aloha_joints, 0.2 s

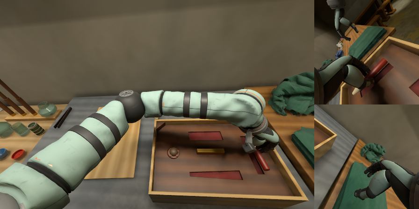R joints 35 83 -11 117 91 -87 65, 519 -362 170, 0 -1 -100, 100 0 0, 50, tips 13 8 105, 18 70 106, 3 70 106. L joints 91 22 -67 87 90 -69 33, 487 -147 115, -1 1 -100, -34 94 1, 11, tips 13 -28 104, 18 -51 105, 3 -52 105. Torso joints 169. Base. Head 23 31. Camera 194 32 529, 65 33 -68, 38 -92 -9
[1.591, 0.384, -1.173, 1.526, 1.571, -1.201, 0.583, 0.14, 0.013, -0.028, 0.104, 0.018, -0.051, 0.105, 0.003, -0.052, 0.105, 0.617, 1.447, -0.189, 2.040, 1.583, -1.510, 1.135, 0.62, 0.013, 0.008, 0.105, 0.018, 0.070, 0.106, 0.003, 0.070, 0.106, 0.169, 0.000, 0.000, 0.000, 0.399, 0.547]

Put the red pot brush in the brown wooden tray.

[1.569, 0.365, -1.180, 1.510, 1.543, -1.177, 0.562, 0.00, 0.014, -0.040, 0.100, 0.017, -0.044, 0.103, 0.003, -0.047, 0.103, 0.617, 1.447, -0.188, 2.040, 1.583, -1.510, 1.135, 0.62, 0.013, 0.008, 0.105, 0.018, 0.071, 0.106, 0.003, 0.071, 0.106, 0.169, 0.000, 0.000, 0.000, 0.398, 0.547]
